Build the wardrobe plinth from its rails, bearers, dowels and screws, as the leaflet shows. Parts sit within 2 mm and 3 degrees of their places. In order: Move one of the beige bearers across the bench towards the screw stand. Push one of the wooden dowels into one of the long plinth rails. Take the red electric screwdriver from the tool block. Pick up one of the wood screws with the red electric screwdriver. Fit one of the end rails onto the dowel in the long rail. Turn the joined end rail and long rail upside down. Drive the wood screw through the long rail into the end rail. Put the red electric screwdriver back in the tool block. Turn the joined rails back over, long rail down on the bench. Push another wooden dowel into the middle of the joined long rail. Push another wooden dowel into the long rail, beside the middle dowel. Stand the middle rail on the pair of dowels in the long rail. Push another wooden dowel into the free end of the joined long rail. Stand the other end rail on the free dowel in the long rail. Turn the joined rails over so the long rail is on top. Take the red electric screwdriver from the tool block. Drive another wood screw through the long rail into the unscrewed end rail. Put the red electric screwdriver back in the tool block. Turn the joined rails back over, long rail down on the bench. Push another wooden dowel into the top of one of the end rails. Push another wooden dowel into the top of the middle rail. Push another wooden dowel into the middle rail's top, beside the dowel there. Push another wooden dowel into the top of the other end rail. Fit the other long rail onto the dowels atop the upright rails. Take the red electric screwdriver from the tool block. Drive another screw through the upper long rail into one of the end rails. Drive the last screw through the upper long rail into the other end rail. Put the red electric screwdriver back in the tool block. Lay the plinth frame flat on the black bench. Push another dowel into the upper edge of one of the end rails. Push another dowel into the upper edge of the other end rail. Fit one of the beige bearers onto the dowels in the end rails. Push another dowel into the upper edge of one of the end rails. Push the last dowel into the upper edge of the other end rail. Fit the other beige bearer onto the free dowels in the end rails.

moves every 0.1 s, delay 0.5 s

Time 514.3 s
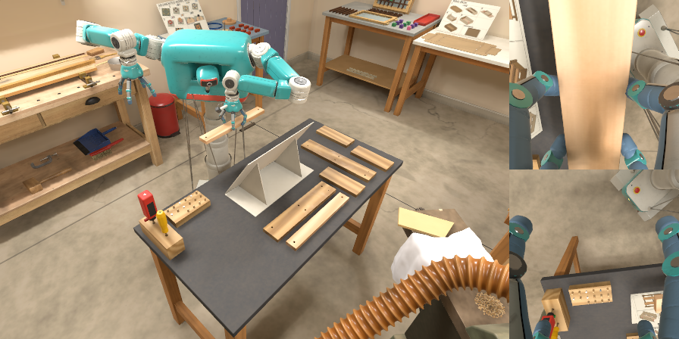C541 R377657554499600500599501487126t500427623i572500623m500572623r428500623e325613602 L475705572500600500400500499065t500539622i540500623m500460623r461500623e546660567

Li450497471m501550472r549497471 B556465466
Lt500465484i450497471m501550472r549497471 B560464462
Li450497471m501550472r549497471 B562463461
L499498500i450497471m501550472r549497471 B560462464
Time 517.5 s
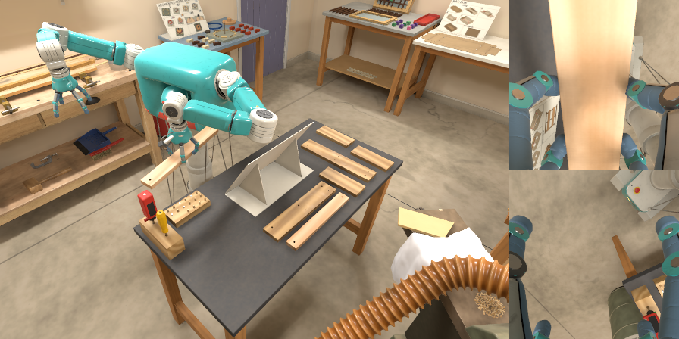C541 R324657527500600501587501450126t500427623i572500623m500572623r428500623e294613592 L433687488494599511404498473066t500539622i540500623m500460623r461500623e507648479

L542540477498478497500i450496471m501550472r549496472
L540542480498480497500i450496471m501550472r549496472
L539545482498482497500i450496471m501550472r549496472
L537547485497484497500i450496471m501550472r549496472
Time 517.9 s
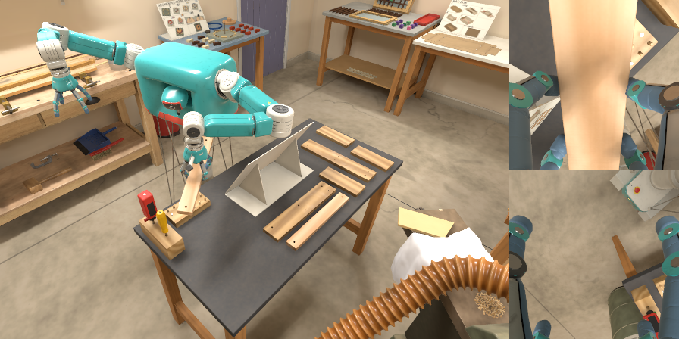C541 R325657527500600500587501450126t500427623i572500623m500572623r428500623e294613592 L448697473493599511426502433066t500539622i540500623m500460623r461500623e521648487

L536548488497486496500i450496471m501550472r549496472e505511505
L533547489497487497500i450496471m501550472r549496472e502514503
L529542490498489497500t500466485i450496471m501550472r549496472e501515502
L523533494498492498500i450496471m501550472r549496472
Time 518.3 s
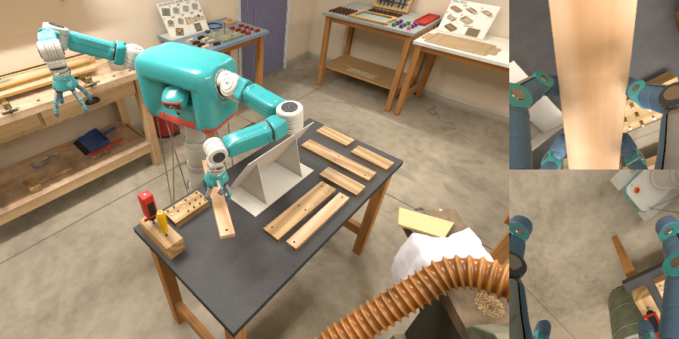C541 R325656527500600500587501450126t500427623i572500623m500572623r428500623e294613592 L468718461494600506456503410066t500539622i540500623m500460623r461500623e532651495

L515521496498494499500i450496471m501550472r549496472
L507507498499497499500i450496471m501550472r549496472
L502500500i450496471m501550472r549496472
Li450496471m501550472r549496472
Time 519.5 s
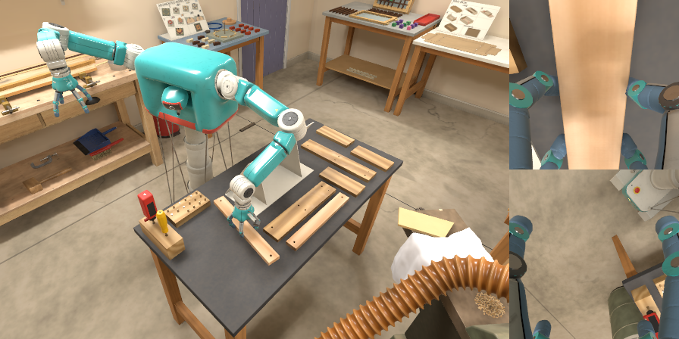C541 R325656527499600500587501450126t500427623i572500623m500572623r428500623e294613592 L489748453500600500483500401066t500539622i540500623m500460623r461500623e533659497

Li450496471m501550472r549496472
L500503500i450496471m501550472r549496472
L499511498i450496471m501550472r549496472
L499514498i450496471m501550472r549496472
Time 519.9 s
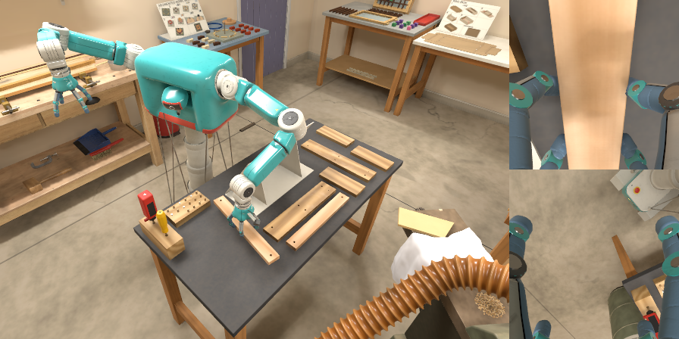C541 R325657527499600500587501450126t500427623i572500623m500572623r428500623e294613592 L488748453500600500483500401066t500539622i540500623m500460623r461500623e533659497

L499513500i450496471m501550472r549496472
L500511500i450496471m501550472r549496472
L500510501i450496471m501550472r549496472
L501505500i450496471m501550472r549496472
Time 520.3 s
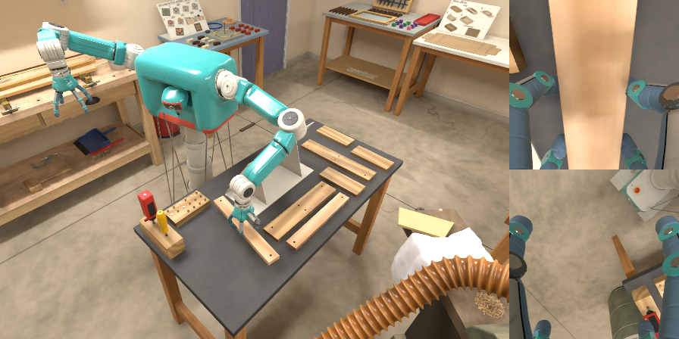C541 R325656527499600500587501450126t500427623i572500623m500572623r428500623e294613592 L488749452500600500483500401066t500539622i540500623m500460623r461500623e532661496

L500501501i450496471m501550472r549496472
Li450496471m501550472r549496472
Li450496471m501550472r549496472
L500500501500501500500t500469488i453498476m501547477r545498477
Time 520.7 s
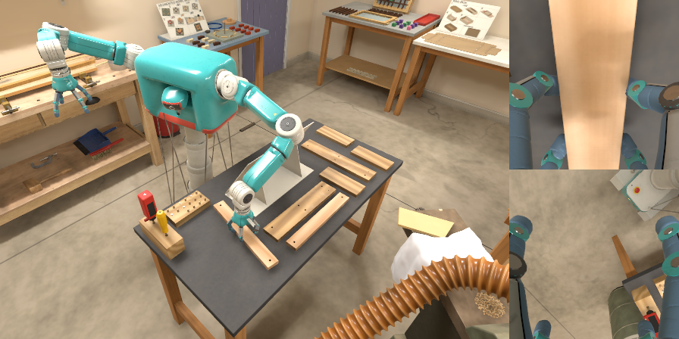C541 R325657527499600500587501450126t500427623i572500623m500572623r428500623e294613592 L488755452500600500483500401066t500539622i540500623m500460623r461500623e531664496

Lt500485497i476498494m501524494r523498494
L500499501t500501500i500500501m500500501r500500501
Lt500502500i501500500m500499500r499500500
L500498500t500502500i502500500m500498500r498500500
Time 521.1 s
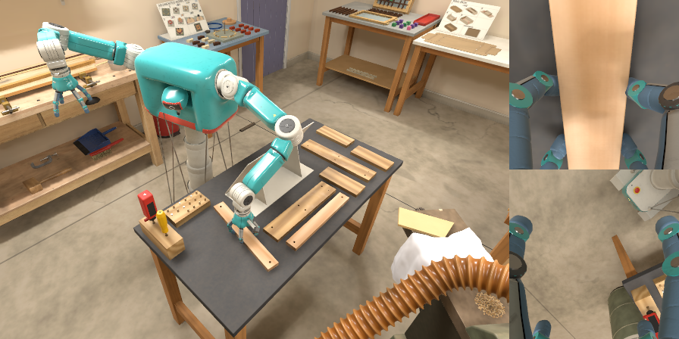C541 R325656527499600500587501450126t500427623i572500623m500572623r428500623e294613591 L488757452500600500483500401066t500539622i540500623m500460622r461500622e531665496

L500491500t500503500i503500500m500497500r497500500
L500481500t500509500i508500500m500491500r491500500
L500474501t500512500i511500500m500489500r488500500
L501474501t500508501i508500500m500492500r492500500
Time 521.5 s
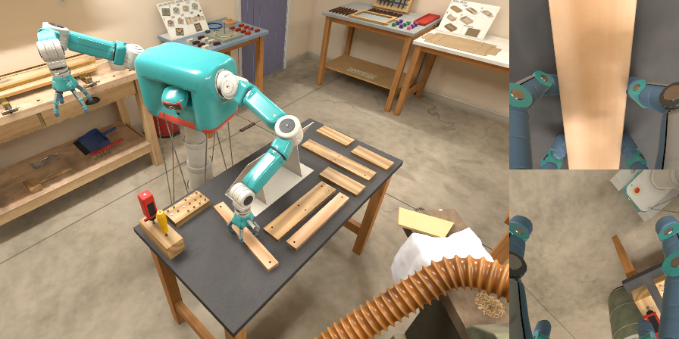C541 R325657527499600500587501450126t500427623i572500623m500572623r428500623e294613591 L488756452500600500483500401070t500541623i542500623m500458623r459500623e531665496

L501482500i503500500m500497500
L500492500t500499500
Lt500499500i499500500m500501500
hold
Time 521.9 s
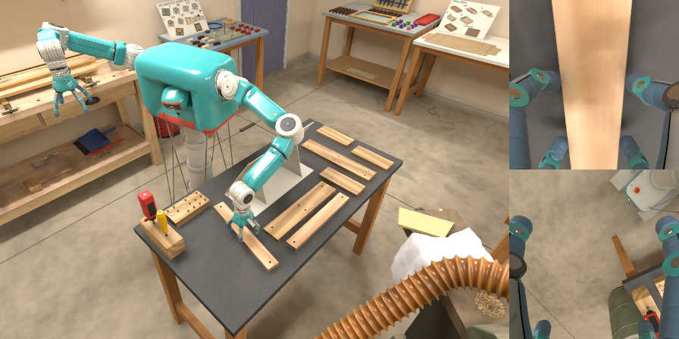C541 R325657527499600500587501450126t500427623i572500623m500572623r428500623e294613591 L488753451500600500483500402078t500546623i547500623m500454623r455500623e532663496

hold
hold
hold
L501499501
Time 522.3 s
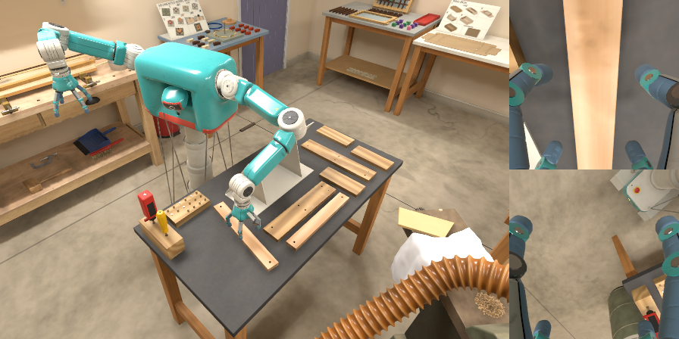C541 R325656527499600500587501450126t500427623i572500623m500572623r428500623e294613591 L488746452500600500483500402093t500553624i554500624m500447623r447500623e533659496

hold
hold
Rt500502500i499500500m500499500r501500500 L493493508500507500500t500499500m500501500r501500500
Rt500510500i490500500m500490500r510500500 L484486517500515500500t500491500i491500500m500510500r510500500
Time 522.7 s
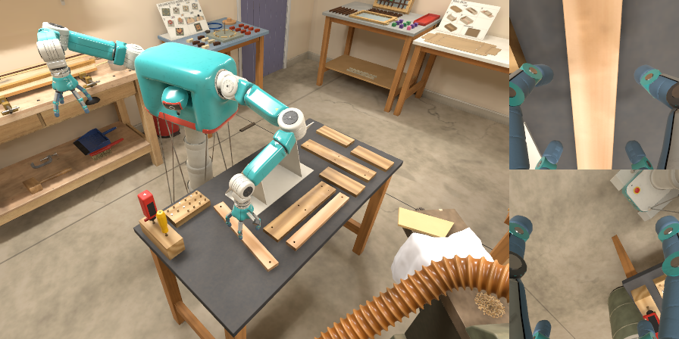C541 R325657527499600500587501450126t500427623i572500623m500572623r428500623e294613591 L488746452500600500483500402092t500553623i553500623m500447623r447500623e533659496

Rt500512500i488500500m500488500r512500500 L475479525499522500500t500489500i489500500m500512500r512500500
Rt500510499i489500499m500489499r511500499 L469475531500528500500t500491500i489500500m500512500r512500500
Rt500507499i490500499m500490499r510500499 L466473534500531500500t500495500i489500500m500512500r512500500
Rt500506500i489500500m500489500r511500500 L465474534500533500500t500493500i488500500m500512500r512500500
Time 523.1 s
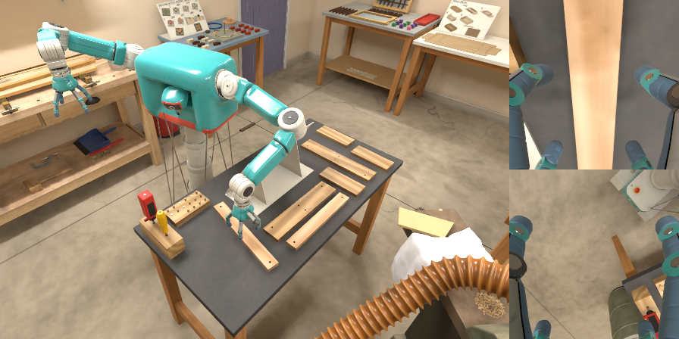C541 R325657527499600500587501450126t500427623i572500623m500572623r428500623e294613591 L488746452500600500481500402092t500553623i553500623m500447623r447500623e533658497

Rt500505500i488500500m500488500r512500500 L465476531501533500500t500488500i488500500m500512500r512500500
Rt500506500i488500500m500488500r512500500 L465479528501532500500t500488500i487500500m500513500r513500500
Rt500507500i488500500m500488500r512500500 L466482524500533500500t500487500i487500500m500513500r513500500
Rt500508500i489500500m500489500r511500500 L467485520500533500500t500487500i487500500m500512500r512500500
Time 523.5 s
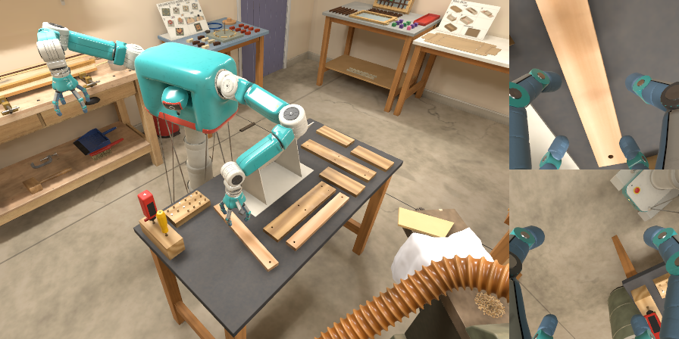C541 R325656527499600500587501450107t500439623i560500623m500560623r440500623e294613591 L478738462500600500453500412072t500543624i544500624m500458623r457500623e534655497

Rt500509500i495500500m500495500r505500500 L468487517501532500500t500493499i493500499m500506499r506500499
Rt500509500i495500500m500495500r505500500 L469489515501532500500t500493499i494500499m500504499r504500499
Rt500507500i499500500m500499500r501500500 L469491513501533500500t500493497i489500496m500511496r511500496
Rt500509498i484500496m500484496r516500496 L470493511500533500500t500497500i498500500m500501500r502500500e471506485
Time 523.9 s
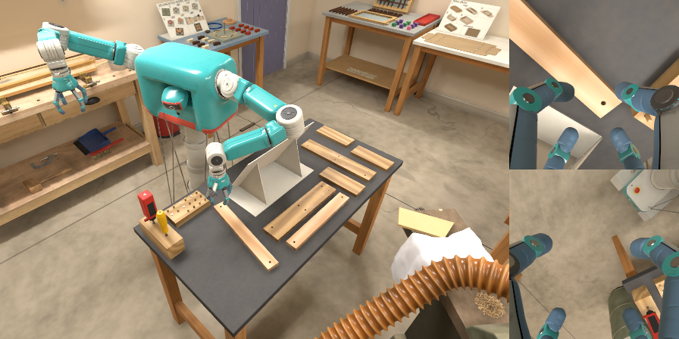C541 R325656527499600500587501450087t500447623i547500623m500547623r453500623e294613591 L463728476500600500417500445046t500531624i530500624m500472624r471500624e530654493

Rt500503500i499500500m500499500r501500500 L470494508500532500500t500494498i491500496m500509496r509500496
Rt500508499i490500498m500490498r510500498 L471496506500532500500t500501501i503500501m500496501r497500501
Rt500500501i506500501m500506501r494500501 L472499503500533500500t500502501
Ri505500501m500505501r495500501 L472501500500533500500
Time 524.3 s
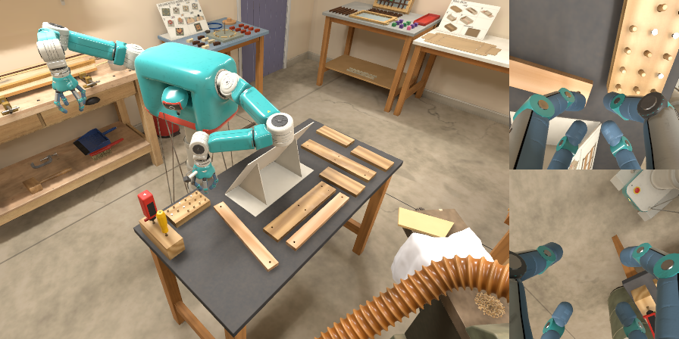C541 R325657527499600500587501450067t500457623i538500623m500538623r462500623e294613591 L449723483500600500400500491024t500520623i519500623m500482623r482500623e520659487

L473503497500532500500
L473505494500533500500m500499501
L474508490500533500500r499500501
L475511487500533500500
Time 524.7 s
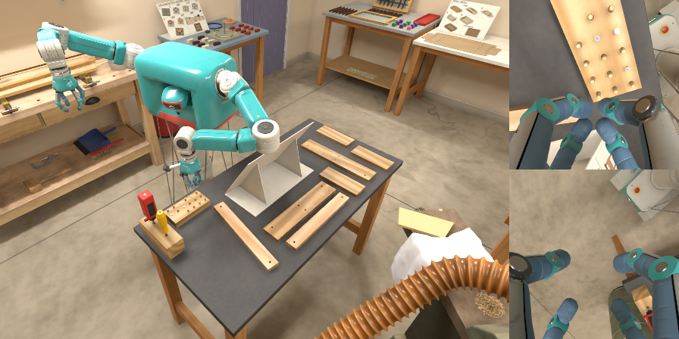C541 R325657527499600500587501450049t500467622i529500622m500529622r471500622e294613591 L434721487500600500411500546014t500514622i513500621m500487621r487500621e504662480

L476512486500532500500
L478513486500530500500
L482510488500525500500
L487507491500518500500
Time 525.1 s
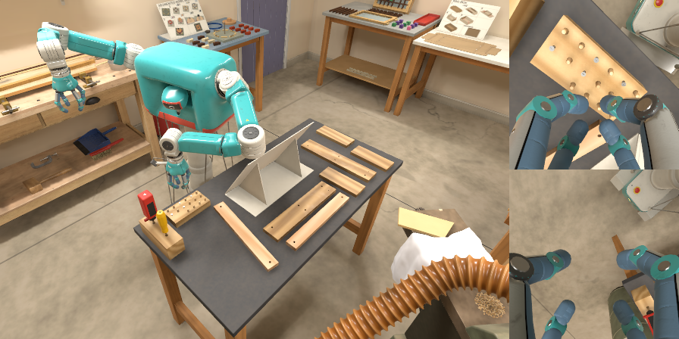C541 R325657527499600500587501450057t500464623i535500623m500535623r465500623e294613591 L422723485500600500444500583020t500517623i516500623m500483623r484500623e492665477

L493503496500510500500
hold
hold
hold
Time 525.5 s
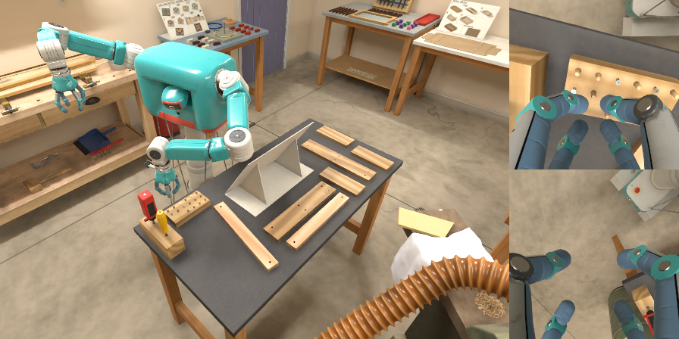C541 R325657527499600500587501450057t500464623i535500623m500535623r465500623e294613591 L412729479500600500486500599020t500517623i516500623m500483623r483500623e482667476

L501499500
hold
R501498502
R501497502
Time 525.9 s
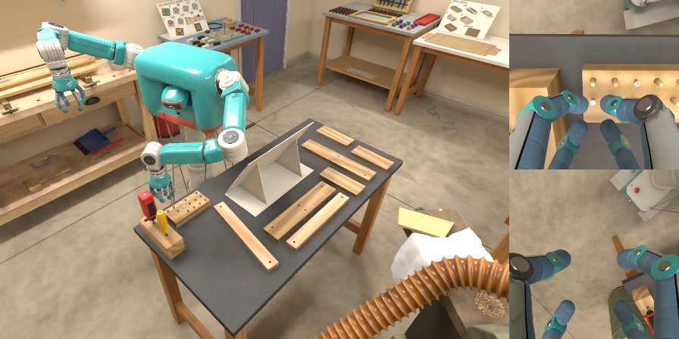C541 R325657527499600500587501450057t500464623i535500623m500535623r465500623e294613591 L409731477500600500499500600020t500517623i516500623m500483623r483500623e480667476

hold
hold
hold
L500508501
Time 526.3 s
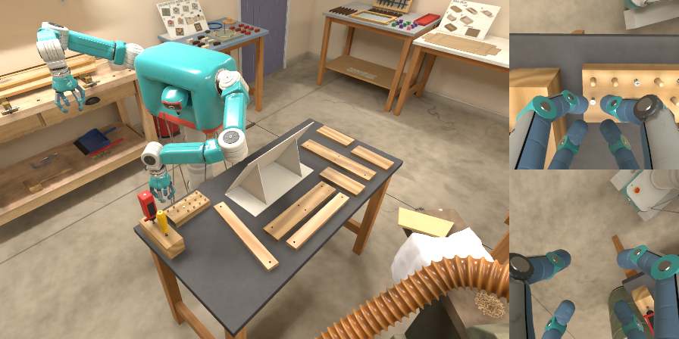C541 R325657527499600500587501450057t500464623i535500623m500535623r465500623e294613591 L409731477500600500499500600020t500517623i516500623m500483623r483500623e480667476

L500520501
L500529501500501500500
L500532501
L500528501
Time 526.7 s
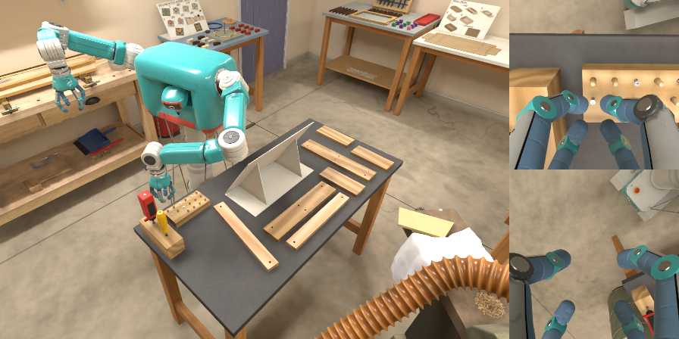C541 R325656528499600500587501450057t500464623i535500623m500535623r465500623e294612592 L409731477500600500499500600020t500517623i516500623m500483623r483500623e480667476

L501522501
L501511501
L500503501
hold
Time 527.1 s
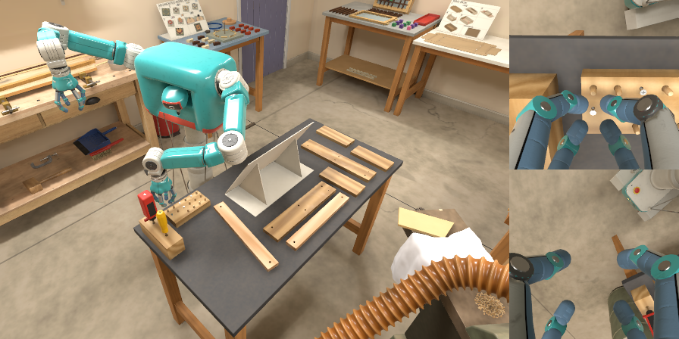C541 R325656527499600500587501450057t500464623i535500623m500535623r465500623e294612592 L409741477501600500500500600020t500517623i516500623m500483623r483500623e479673478

hold
Lt500496500i497500501m500504500r505500500
L501499501t500495500i496500501m500505500
Lt500495500i495500500m500505500r506500500
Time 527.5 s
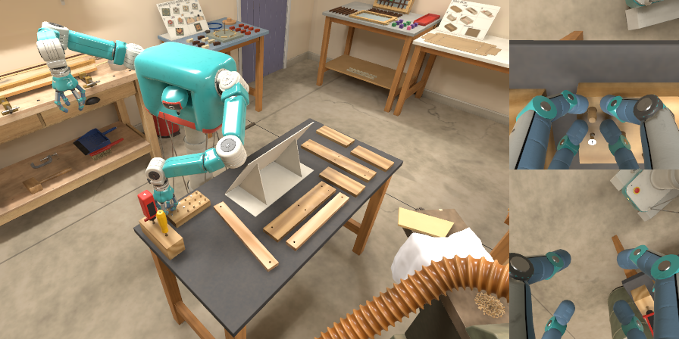C541 R325656528499600500587501450057t500464623i535500623m500535623r465500623e294612592 L409749477500600500500500600020t500517623i516500623m500483623r483500623e478676479

L500500501t500495500i494500500m500506500r506500500
L500500500t500495500i494500500m500506500r506500500
L500498501500501500500t500495500i494500499m500506499r506500499
L501485501i496500499m500501499r501500499
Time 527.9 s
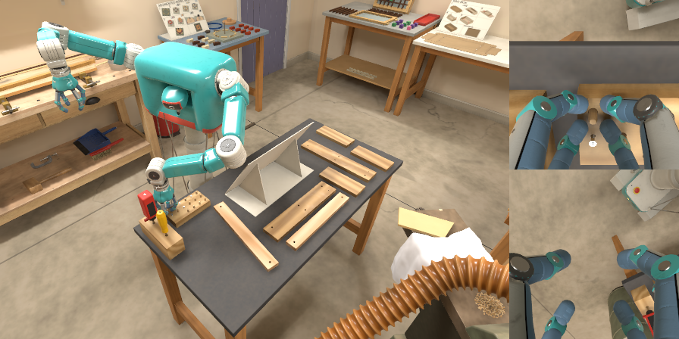C541 R325656528499600500587501450057t500464623i535500623m500535623r465500623e294612592 L409749477500600500500500600017t500515623i515500623m500484623r485500624e478676479

L502471503t500495497i491500495m500509495r509500495
L508463514t500491493i484500490m500517490r517500489
L516462528t500487491i480500486m500522486r522500486
L523468541t500489493i483500489m500519488r519500488
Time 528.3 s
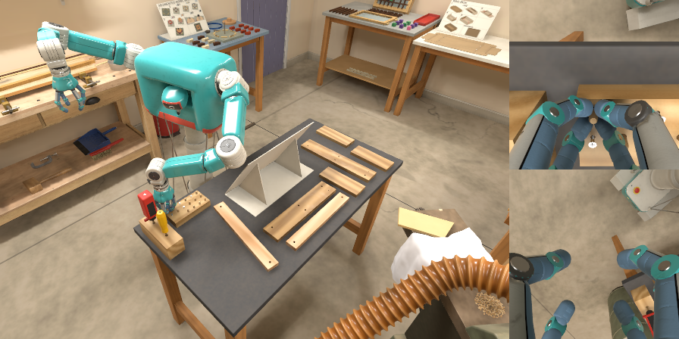C541 R325656528499600500587501450057t500464623i535500623m500535623r465500623e294612592 L409749477500600500500500600006t500509623i510500624m500490624r491500624e478676479

L528476550t500489493i481500488m500520487r520500487
L529481552500500500500
L528482549
L522485539
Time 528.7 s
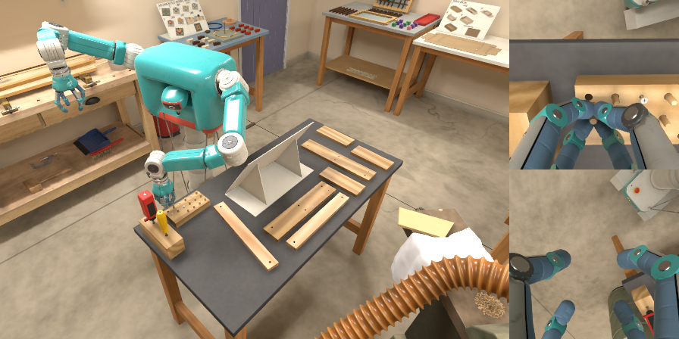C541 R325656527500600500587501450057t500464623i535500623m500535623r465500623e294612592 L411740479500600500501500600003t500507623i508500623m500491623r492500623e481671477

L515490527
L508495514500499500500
hold
hold
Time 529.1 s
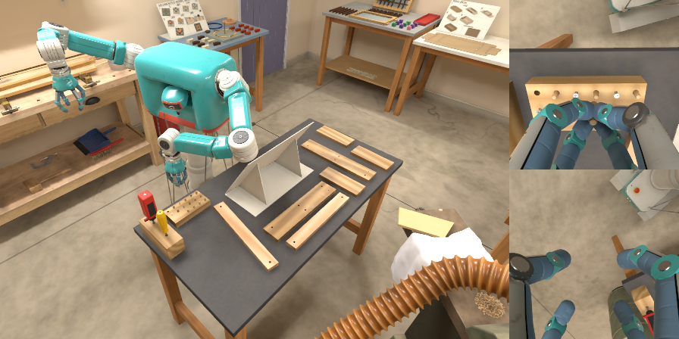C541 R325656528500600500587501450057t500464623i535500623m500535623r465500623e294612592 L424727502500600500501500600002t500507622i508500623m500491623r492500623e491667477

hold
L501498500
B500499505
B500499514
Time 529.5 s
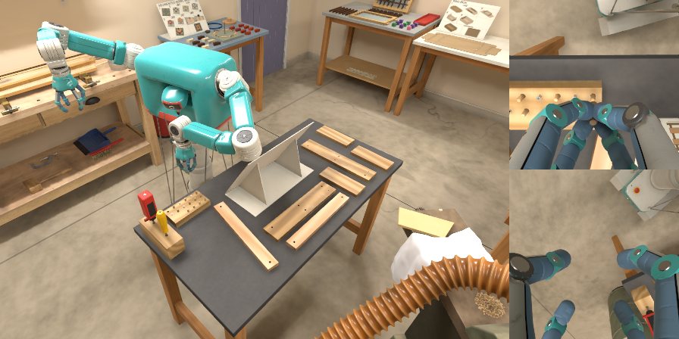C541 R325656528500600500587501450057t500464623i535500623m500535623r465500623e294612592 L429724512500600500500500600002t500507622i508500623m500491623r492500623e492667477

L500499501 B501500526
R502499500 B502500536
B502501544
R501499499 L501499500 B502503553
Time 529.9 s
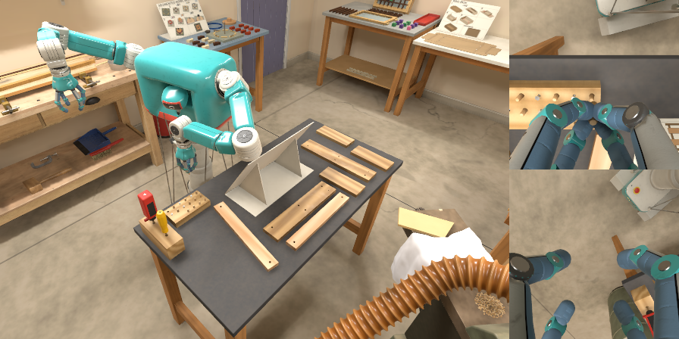C541 R325656528499600500587501450057t500464623i535500623m500535623r465500623e294612591 L430724511500600500500500600002t500507622i508500623m500491623r492500623e493667477

L501499500 B502504560
B503506565
B503508568
B504510573
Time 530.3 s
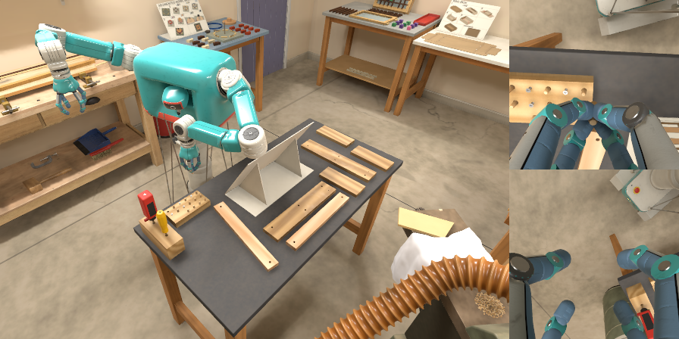C541 R329656522499600500590501456057t500464623i535500623m500535623r465500623e294612583 L434724512500600500494500600002t500507622i508500623m500491623r492500623e499667482

R500499500 B504512575
R501499500 L501499501i482499488m499521487r520499487 B503515573
B504518572
B505520573
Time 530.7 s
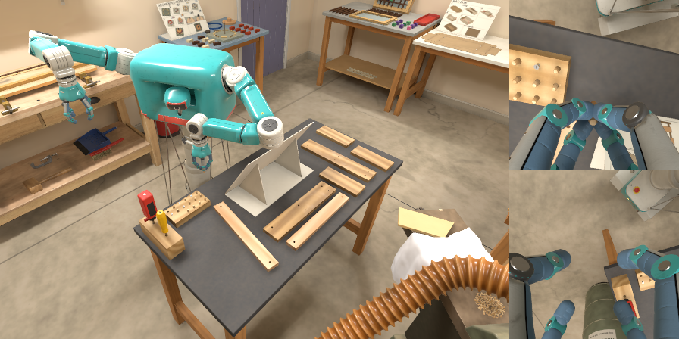C541 R343656504499600500597501475057t500464623i535500623m500535623r465500623e298612554 L449724516500600500474500596002t500507622i508500623m500491623r492500623e521667502

B505522566
B504524562
B504527555
L500499500i482499488m499521486r520499487 B503530547
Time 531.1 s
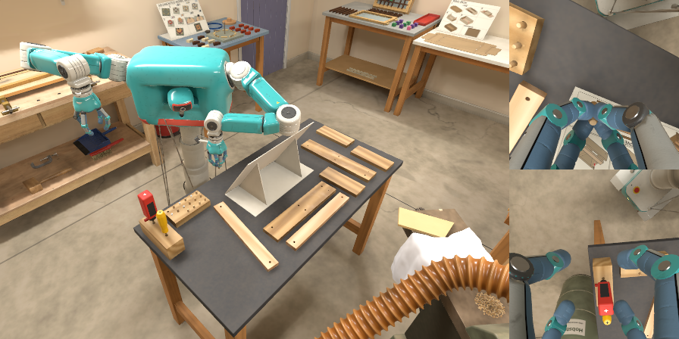C541 R364656487499600500600501498057t500464623i535500623m500535623r465500623e309612523 L464724523500600500452500588002t500507622i508500623m500491623r492500623e538666528

Li482499488m499521486r520499487 B503532538
Li482499488m499521486r520499487 B502533531
R499499501 Li482499488m499521486r520499487 B501535521
Li482499488m499521486r520499487 B500537514
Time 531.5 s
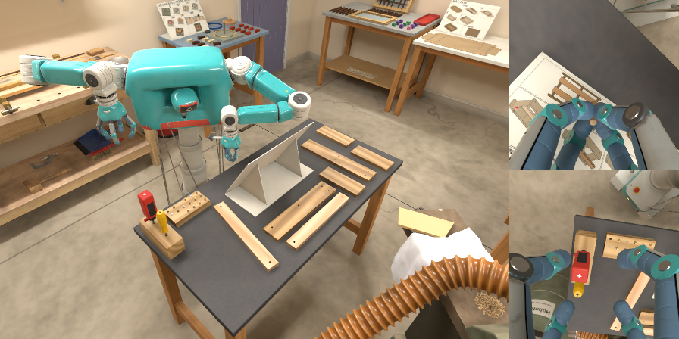C541 R389656474499600500598501522057t500464623i535500623m500535623r465500623e326612498 L477724533500600500433500574002t500507622i508500623m500491623r492500623e547667553

Li482499488m499521486r520499487 B499537510
Li482499488m499521486r520499487
Li482499488m499521486r520499487
Li482498488m499521486r520498487
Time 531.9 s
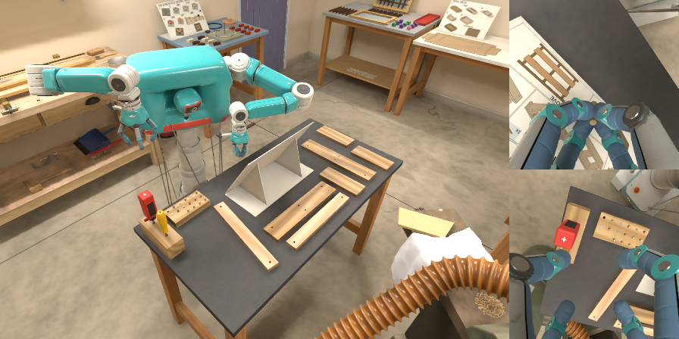C541 R405656469499600500594501535057t500464623i535500623m500535623r465500623e336612486 L484724539500600500423500564002t500507622i508500623m500491623r492500623e550667566

R499499501 Lt500490494i482498488m499521486r520498487
Li482498488m499521486r520498487
Li482498488m499521486r520498487
Li482498488m499521486r520498487
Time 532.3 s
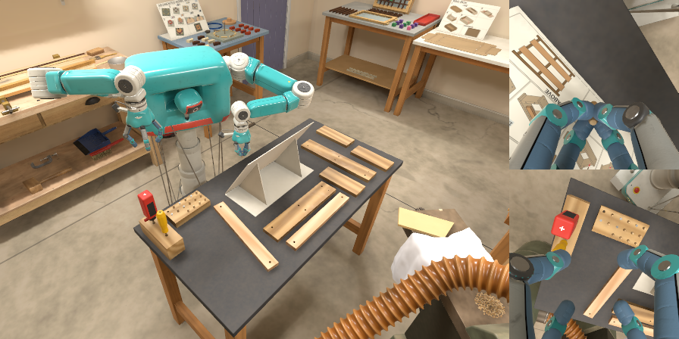C541 R408656467499600500593501538057t500464623i535500623m500535623r465500623e339612483 L485724540500600500421500561002t500507622i508500623m500491623r492500623e551667569

Li482498488m499521486r520498487
Li482498488m499521486r520498487
Li482498488m498521486r520498487
L500497501500499501500i482498488m498521486r520498487 B500500500
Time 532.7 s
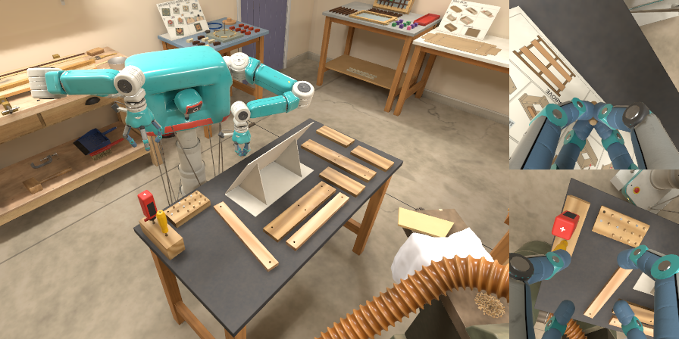C541 R408656467499600500593501538057t500464623i535500623m500535623r465500623e338612483 L485724540500600500421500562002t500507622i508500623m500491623r492500623e551666569

L504486502501496504500i482498488m498521486r520498487
L510474502502493508500i482498488m498521486r520498487
R502499501 L519462508502487512500i482498488m498521486r520498487
L527456514503482515500i482498488m498521486r520498487
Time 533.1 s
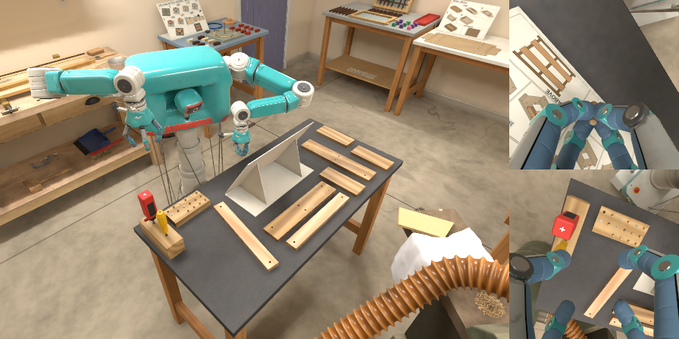C541 R408656467499600500593501538057t500464623i535500623m500535623r465500623e338612483 L485724540500600500421500562002t500507622i508500623m500491623r492500623e551666569

R500498503 L539465519503480515500i482498488m498521486r520498487
R499499500 L550480522502479513500i482498488m498521486r520498487
R499499500 L554494528502481508500i482498489m498521486r520498487
R498498502 L554502533501484503500i482498489m498521486r520498487
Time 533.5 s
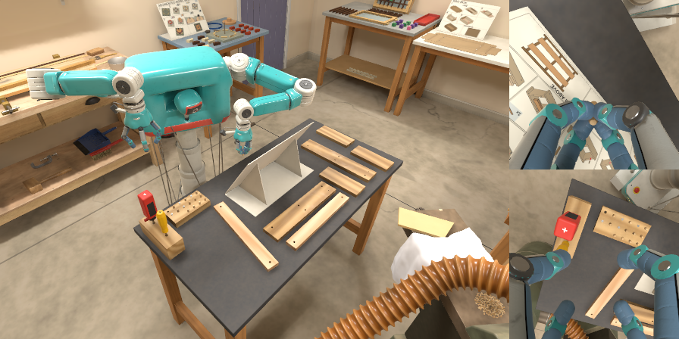C541 R408657466499600500593501537057t500464623i535500623m500535623r465500623e339612482 L488717540492600502417492555002t500507622i508500623m500491623r492500623e556659577

R497498502 L552507535501486500500i482498489m498521486r520498487
L550509536501488498500i482498488m498521486r520498487
L549511537501490496500i482498488m498521486r520498487
L548513538502492494500t499490494i482498488m498521486r520498487
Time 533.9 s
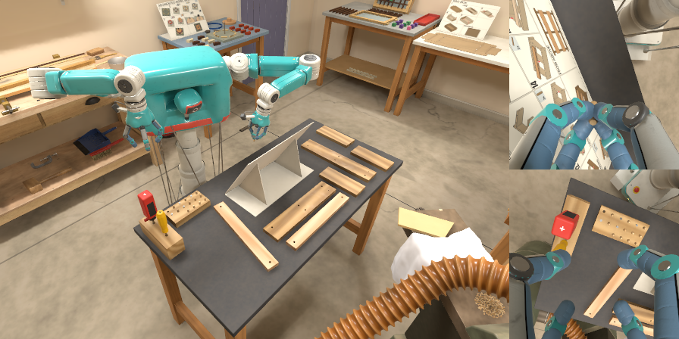C541 R408656467499600500593501538057t500464623i535500623m500535623r465500623e339612482 L506704548472596499408473527002t500507622i508500623m500491623r492500623e560641612

L547514540502494493500t499490494i482498489m498521486r520498487e484480516
R500499500 L545516540502496492500t499490494i482498489m498521486r520498487e488486512
L544521538502497492500t499490494i482498489m498521486r520498487
L542526536503498492500t499490494i482498488m498521486r520498487
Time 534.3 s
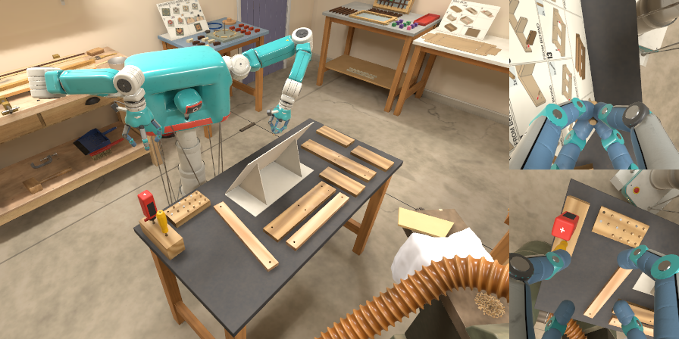C541 R408656468499600500593501538057t500464623i535500623m500535623r465500623e338612483 L525707561472596495404472509002t500507622i508500623m500491623r492500623e554627628

L540533532503500491500t499490494i482498488m498521486r520498487
L536539529502501491500t499490494i482498488m498521485r520498486
L529541523502502493500t499490494i482498489m498521486r520498487
L522540518502502494500t499490494i482498489m498521486r520498487
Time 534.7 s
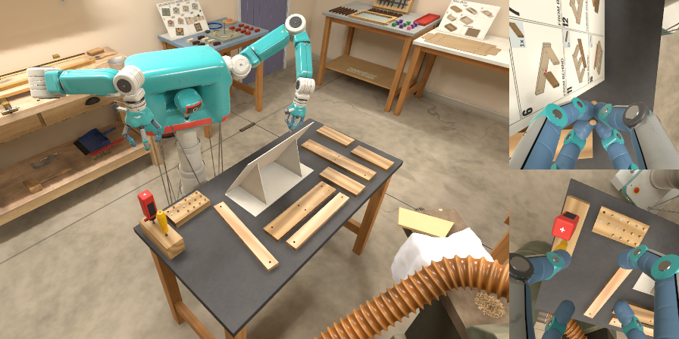C541 R408656468499600500593501538057t500464623i535500623m500535623r465500623e338612483 L549715579483599495401483499002t500507622i508500623m500491623r492500623e546616636

L513534510501501496500t499490494i482498488m498521486r520498487
L505525504t499490494i482498488m498521486r520498487
L501513502t499490494i482498488m498521486r520498487
L499503501500500499500t499490494i482498488m498521486r520498487
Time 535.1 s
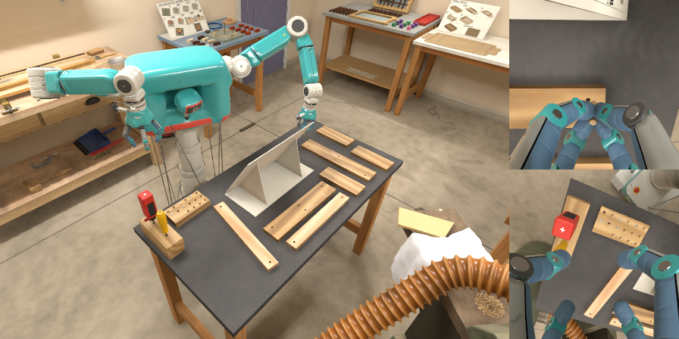C541 R408656467499600500593501538057t500464623i535500623m500535623r465500623e338612483 L565728591494600498400494498002t500507622i508500623m500491623r492500623e548620634

Lt499490494i482498488m498521486r520498487
Lt499490494i482498488m498521486r520498487
Lt499490494i482498489m498521486r520498487
Lt499490494i482498489m498521486r520498487
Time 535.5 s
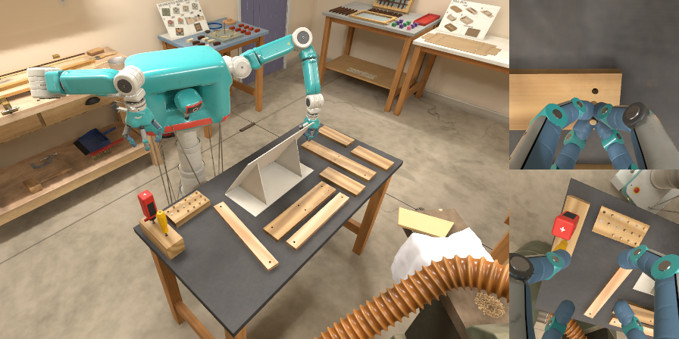C541 R408656467499600500593501538057t500464623i535500623m500535623r465500623e338612483 L571744596500600500400500499002t500507622i508500623m500491623r492500623e553630632

L499502499t499490494i482498489m498521486r520498487
L497507498t499490494i482498488m498521486r520498487
L497509499t499490494i482498488m498521486r520498487
L500509501t499490494i482498488m498521486r520498487
